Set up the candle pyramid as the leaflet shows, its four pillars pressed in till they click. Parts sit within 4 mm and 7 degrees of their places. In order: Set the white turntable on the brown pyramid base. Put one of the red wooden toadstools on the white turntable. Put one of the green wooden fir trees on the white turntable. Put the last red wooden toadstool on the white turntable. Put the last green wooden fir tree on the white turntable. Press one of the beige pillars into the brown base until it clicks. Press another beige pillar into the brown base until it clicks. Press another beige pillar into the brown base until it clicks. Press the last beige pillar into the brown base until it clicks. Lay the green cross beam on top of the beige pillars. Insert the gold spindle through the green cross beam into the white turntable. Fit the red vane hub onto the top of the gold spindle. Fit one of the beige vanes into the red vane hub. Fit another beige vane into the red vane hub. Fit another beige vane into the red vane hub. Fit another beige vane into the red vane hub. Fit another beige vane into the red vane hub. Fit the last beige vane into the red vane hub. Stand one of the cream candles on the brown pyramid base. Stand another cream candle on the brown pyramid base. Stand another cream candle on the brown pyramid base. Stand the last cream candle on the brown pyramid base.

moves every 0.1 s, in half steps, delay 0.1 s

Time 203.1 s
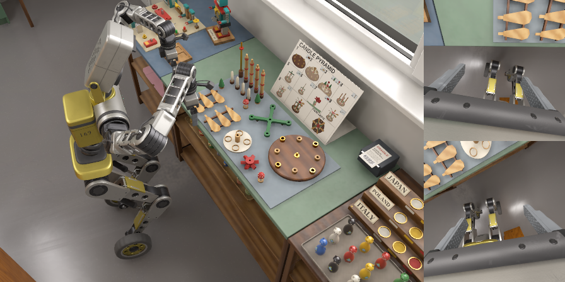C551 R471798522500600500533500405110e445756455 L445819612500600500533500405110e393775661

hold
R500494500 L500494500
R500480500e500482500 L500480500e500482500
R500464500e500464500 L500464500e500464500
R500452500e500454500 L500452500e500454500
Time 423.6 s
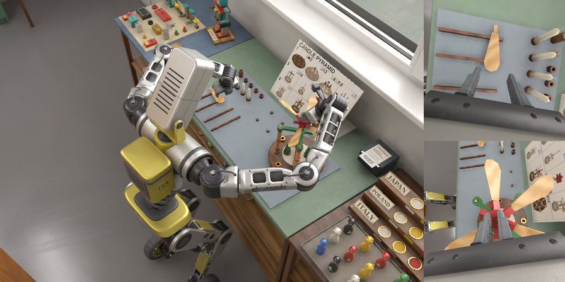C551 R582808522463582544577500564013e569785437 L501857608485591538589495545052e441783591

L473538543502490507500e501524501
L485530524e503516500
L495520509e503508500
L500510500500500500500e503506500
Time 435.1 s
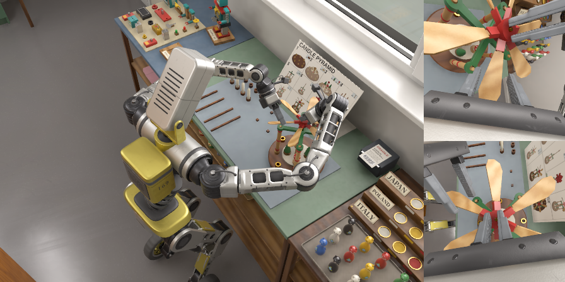C551 R582808522463582544577500564013e569785437 L562812520543575450507442419052e472785573

R500498500 L484480520501498499500e483482515
R500490500 L478478532504496498500e475486520
R500476500 L472488547508494497500e461488529
R499464499 L466502565513490493500
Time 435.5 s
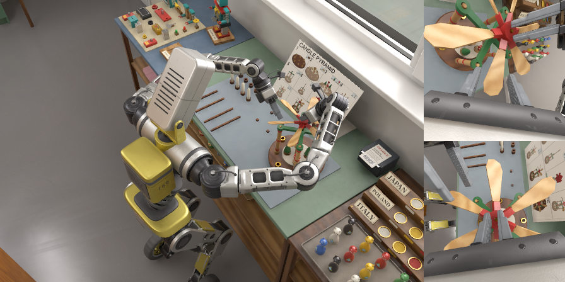C551 R582807522463582544577500564013e569785438 L558808526545576452508444418052e469782576

R496460490500502500500 L464524579517484491500
R491462478499506499500 L463540589521478490500
R488476455496510496500 L463550592525476488500
R480490437493514496500 L461552593527476487500e427506533
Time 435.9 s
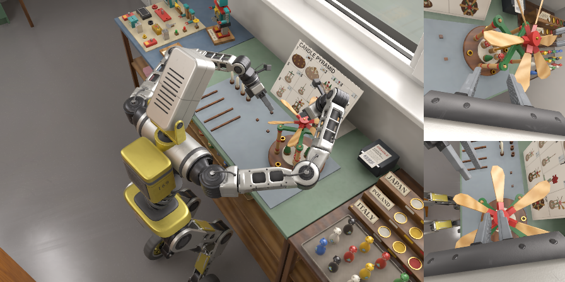C551 R581799519465583544579500562013e569782436 L551814543556577470515454412052e456781585

R474506420491518497500 L461554593525478488500e426508529
R471514409490520496500 L461552596525478488500e431514523
R469516402489520495500 L461552596525476488500e437516517
R468516400489520495500 L460552594524476487500
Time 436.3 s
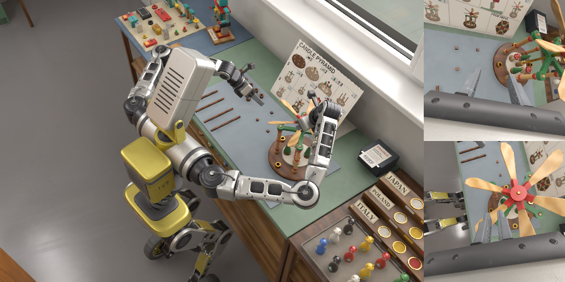C551 R575800501474587543586501550013e567782418 L543825563566575495527470409052e440784591

R469516402489520497500 L460550594525476485500
R469516402489522497500 L460550594527476487500
R469516402489522495500 L459550596527476487500
R468516403489520495500 L459548596527476487500
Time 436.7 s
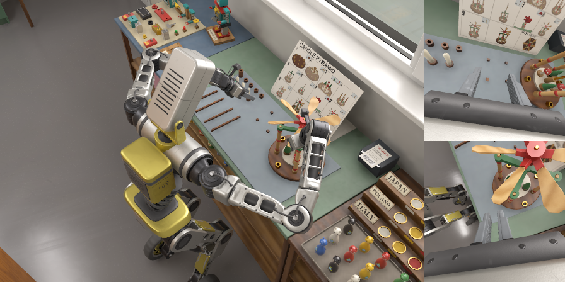C551 R568804480484591539593501535013e559785399 L534836584572566520540483410052e427790594

R472514413490518496500 L459548596525476488500e455536498
R477512426491516497500 L460548594525476488500e463536495
R483508448493512499500 L463546592525476488500e470540494
R488506466494506500500 L468544586522478488500e480542492
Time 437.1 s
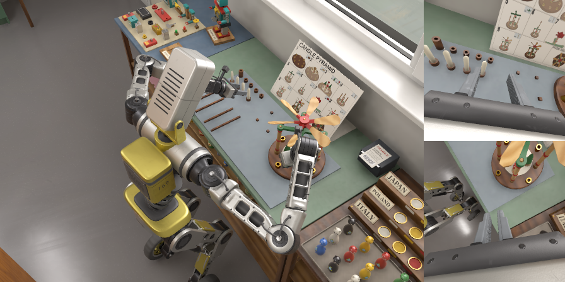C551 R562806462493593535598500522013e545788382 L524848606572552546556495418052e416801593

R495504485497502500500 L481538573518484490500e493534493
L492528558514490494500
R500500500 L502518535508494497500
L508510518
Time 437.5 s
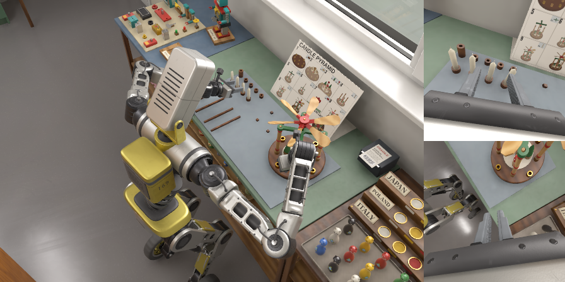C551 R561807460493594534598500521013e543788380 L522854618570543557563500422052e415806592

L506506508
hold
L500500500
hold
hold
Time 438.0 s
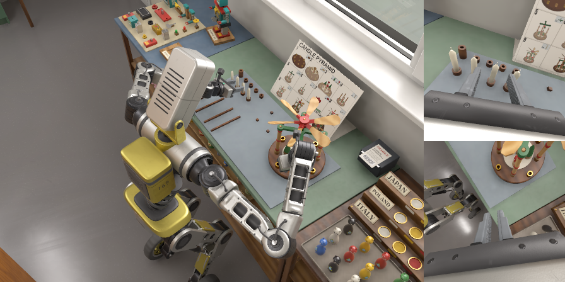C551 R561807460493594534598500521013e544788380 L523855620570542558564500423052e417807592

hold
hold
L500498500
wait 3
L507506504500500500476
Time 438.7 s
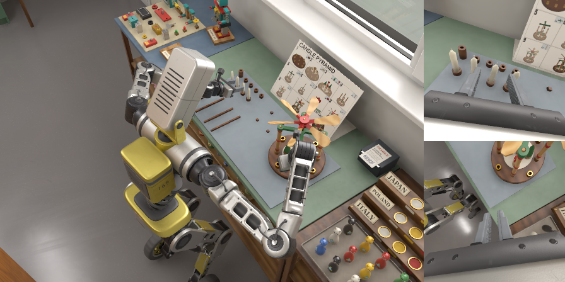C551 R561807460493594534598500521013e544788380 L523855620570542558564500423052e417807592

L516510509
L523516516
L527516521
L522514518
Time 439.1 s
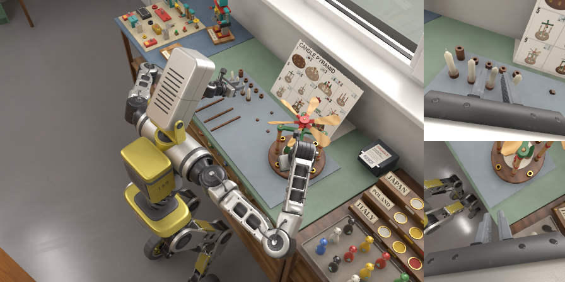C551 R561807460493594534598500521013e544788380 L526857623570542558564500423028e420808592

L513508510
L504504504
hold
hold
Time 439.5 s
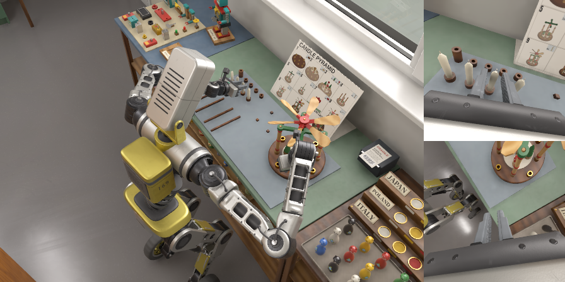C551 R561807460493594534598500521013e544788380 L529859624570542558564500423028e423810591

hold
L500500500500498500481
hold
hold
hold
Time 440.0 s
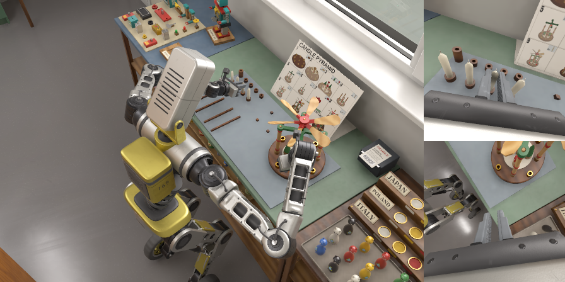C551 R561807460493594534598500521013e544788380 L529859624569542558564500423013e423810591

L500496500
L500492500500500500495
L500482500
L500472500500502500504
L500466492
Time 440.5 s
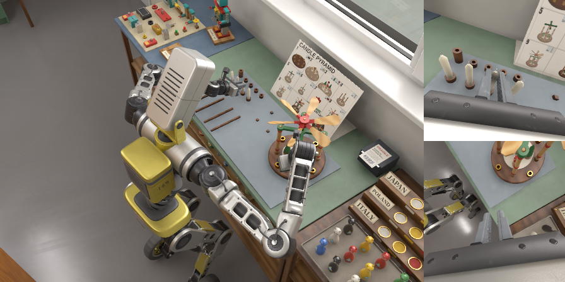C551 R561807460493594534598500521013e544788380 L529857624569542558564500423013e423809592

L501466476500504500500e492476506
L500474453500508500500
L501480432500510500500
L502490411500514500500
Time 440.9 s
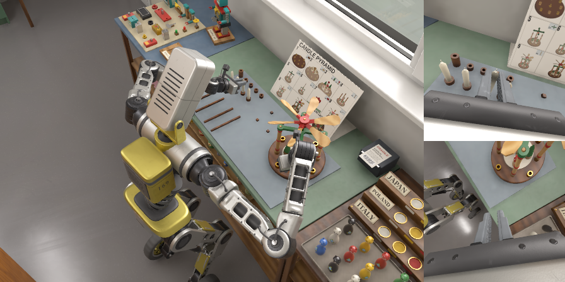C551 R561807460493594534598500521013e544788380 L529850617572542555561500421013e420805593

L504496397500516500500
L503500390500518500500e504506498
L501500388500518500500
L503498390501518499500
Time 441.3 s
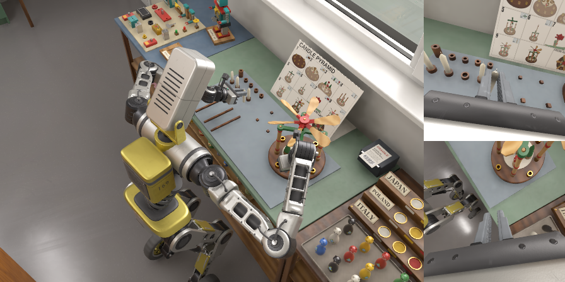C551 R561807460493594534598500521013e544788380 L529849598577543547552500415013e420806592

L503500390500518500500
L504500388500518500500e530516495
L507500388500518500500e539516493
L513500391500516500500e548520490
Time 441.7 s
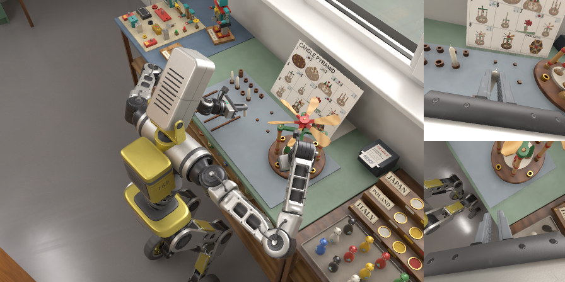C551 R561807460493594534598500521013e544788380 L529849574583542537541500409013e424809591

L518500393500516500500e558522486
L527500393500518500500e566522480
L535500396500518500500e573520475
L540500397500518500500e578518470
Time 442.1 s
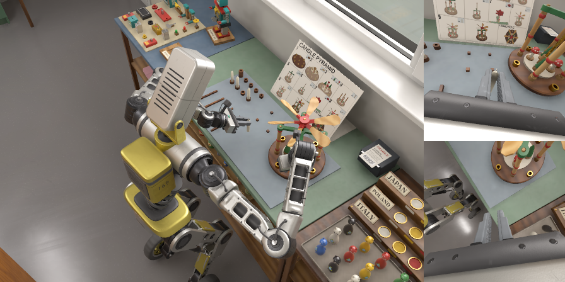C551 R561807460493594534598500521013e544788380 L533849551587542526529501404013e437814588

L543500397499518501500e578518464
L544498396500518500500e575518458
L543498397500518500500e575514453
L543500403500516500500e569512450
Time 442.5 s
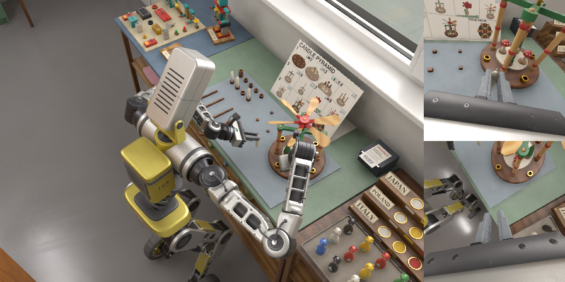C551 R561807460493594534598500521013e544788380 L542848529589542515516501401013e453818580

L543500414500516500500e561506453
L545498432500512500500e550500459
L547498454500508500500e540498466
L546498475499506499500e529494475
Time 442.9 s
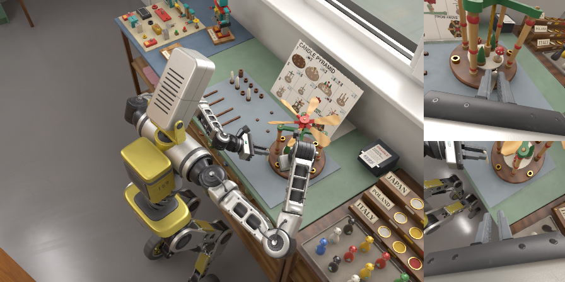C551 R561807460493594534598500521013e544788380 L551848510590542505505501400013e467819570

L542500490
R500500500 L534500499
L523500502
L513500501
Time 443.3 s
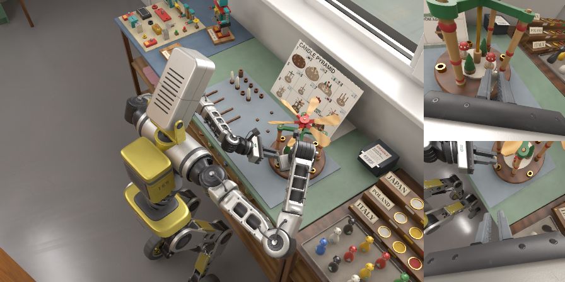C551 R561807460493594534598500521013e544788380 L560848507591542503503500400013e472818566

hold
hold
hold
hold
L501504501
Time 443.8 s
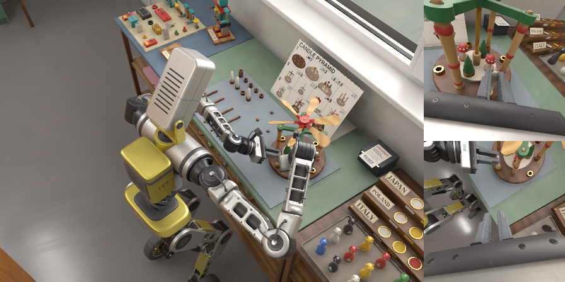C551 R561807460493594534598500521013e543788380 L562848507591542503503500400013e472818565

L503506503
L501510501
L499512501
L499512501
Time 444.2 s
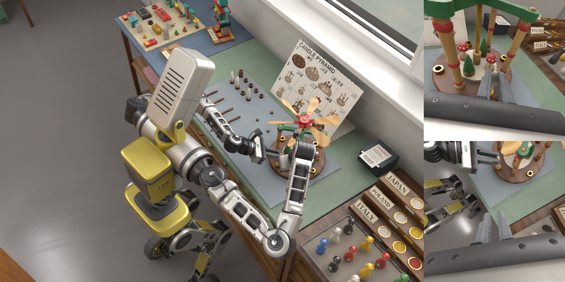C551 R561807460493594534598500521013e543788380 L562850507591542503503500400013e472819565

L500512500
L500512500
L500512500
L500512500
